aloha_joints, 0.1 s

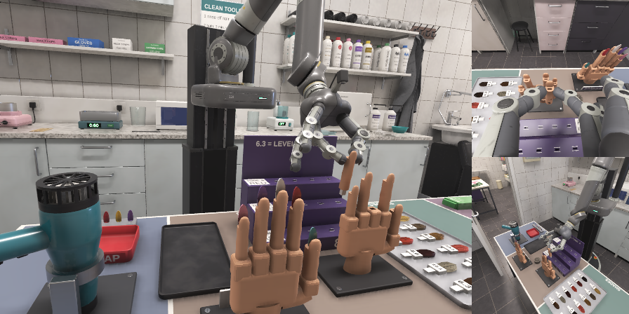R joints -30 36 -22 134 33 -41 111, 633 4 237, 76 -21 -62, -28 -96 -2, 11, tips 0 -19 176, 30 101 174, 0 15 178, -30 100 174. Torso joints 898. Camera 998 -436 342, -86 45 -22, 45 89 5
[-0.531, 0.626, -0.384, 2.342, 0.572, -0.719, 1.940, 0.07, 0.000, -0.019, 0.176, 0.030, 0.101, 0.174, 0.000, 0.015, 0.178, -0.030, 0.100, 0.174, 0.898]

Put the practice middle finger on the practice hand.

[-0.618, 0.751, -0.370, 2.331, 0.782, -1.037, 2.061, 0.00, 0.000, -0.012, 0.174, 0.030, 0.097, 0.175, 0.000, 0.003, 0.173, -0.030, 0.096, 0.176, 0.898]
